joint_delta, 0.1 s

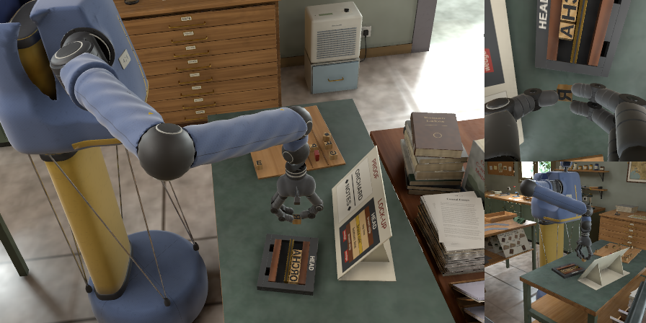R joints 104 60 -121 110 -70 0 -36, 672 -433 76, 0 1 -100, -100 10 0, 18, tips 0 -22 159, 15 18 161, -15 19 161. Torso joints 783. Camera 592 -1601 1289, -5 77 -64, 100 0 -7

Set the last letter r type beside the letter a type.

R506532488474498501473485t500504498i500496499m500497499
